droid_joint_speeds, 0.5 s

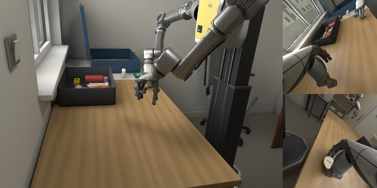R joints 21 77 -80 125 48 -16 -14, 342 -287 18, 1 2 -100, 27 96 2, 43, tips 14 21 134, 26 80 135, 7 82 135, -11 46 61. L joints 77 77 -124 114 2 -2 71, 518 283 152, 0 0 -100, -56 83 0, 69, tips 12 -8 134, 26 -93 135, 7 -94 136, -11 -44 71. Torso joints 832. Base. Camera 789 1218 551, -23 -90 -36, -97 23 5

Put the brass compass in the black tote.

[0.08, 0.14, 0.01, 0.17, 0.06, -0.05, 0.04, 0.72, 0.000, 0.000, 0.000, 0.000, 0.000, 0.000, 0.000, 0.000, 0.000, 0.000, 0.000, 0.000, 0.00, 0.00, 0.00, 0.00, 0.00, 0.00, 0.00, 0.33, 0.000, 0.000, 0.000, 0.000, 0.000, 0.000, 0.000, 0.000, 0.000, 0.000, 0.000, 0.000, 0.000, 0.000, 0.000, 0.000]
